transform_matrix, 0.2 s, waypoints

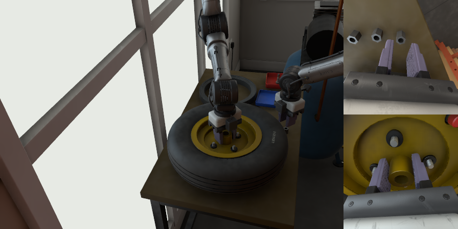R 352 -89 106, 0 0 -100, -71 71 0, 38. L 163 100 62, 0 0 -100, 69 72 0, 26. Camera 1198 94 837, -74 -32 -59, -33 94 -10
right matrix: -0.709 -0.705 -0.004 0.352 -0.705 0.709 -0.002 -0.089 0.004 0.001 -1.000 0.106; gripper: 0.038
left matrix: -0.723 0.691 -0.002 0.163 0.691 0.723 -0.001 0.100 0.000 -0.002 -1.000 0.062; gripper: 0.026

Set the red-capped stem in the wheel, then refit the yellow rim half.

right matrix: -0.709 -0.705 -0.001 0.353 -0.705 0.709 -0.001 -0.089 0.001 0.000 -1.000 0.105; gripper: 0.001
left matrix: -0.723 0.691 -0.001 0.164 0.691 0.723 -0.002 0.100 0.000 -0.002 -1.000 0.062
